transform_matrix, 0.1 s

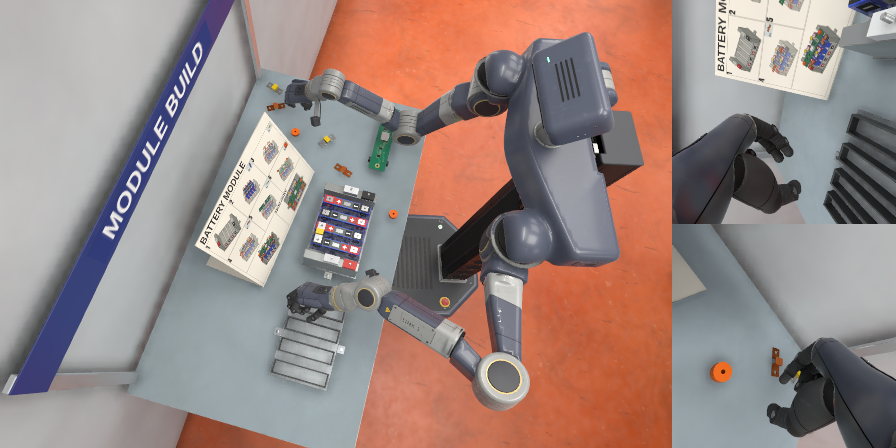R 595 -339 90, -6 -29 -95, 98 -18 -1, 16, tips 15 25 124, 15 68 125, 7 44 75, -10 40 66, -21 39 60. L 543 347 172, 35 49 -80, -82 58 0, 29, tips 15 -25 124, 23 -68 125, 6 -69 125, -10 -40 66, -22 -39 60. Base. Camera 510 481 1244, -4 -33 -94, -100 -3 5
right matrix: 0.166 0.984 -0.063 0.595 0.939 -0.177 -0.294 -0.339 -0.301 -0.010 -0.954 0.090; gripper: 0.016; thumb: 0.015 0.025 0.124; index: 0.015 0.068 0.125; middle: 0.007 0.044 0.075; ring: -0.010 0.040 0.066; little: -0.021 0.039 0.060
left matrix: -0.459 -0.818 0.348 0.543 -0.654 0.576 0.490 0.347 -0.601 -0.002 -0.799 0.172; gripper: 0.029; thumb: 0.015 -0.025 0.124; index: 0.023 -0.068 0.125; middle: 0.006 -0.069 0.125; ring: -0.010 -0.040 0.066; little: -0.022 -0.039 0.060
base: 0.000 0.000 0.000

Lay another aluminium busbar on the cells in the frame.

right matrix: 0.309 0.947 -0.085 0.628 0.912 -0.321 -0.254 -0.388 -0.268 0.001 -0.963 0.079; gripper: 0.015; middle: 0.006 0.044 0.075
left matrix: -0.459 -0.818 0.347 0.543 -0.654 0.576 0.491 0.348 -0.601 -0.002 -0.799 0.172
